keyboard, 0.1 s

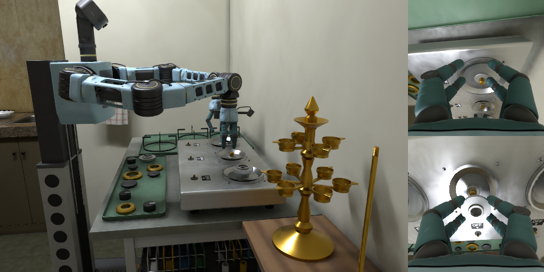R 83 302 1064, -2 100 0, 2 0 -100, 36, tips 19 -26 130, 19 26 131, -19 26 131, -19 -26 131. L 61 310 1322, 0 98 -19, 100 0 1, 40, tips 19 28 131, 19 -28 131, -19 -28 131, -19 28 131. Base. Camera 1302, 0 25 97, 100 2 0

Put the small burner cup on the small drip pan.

R> d1 f1 w1 x15
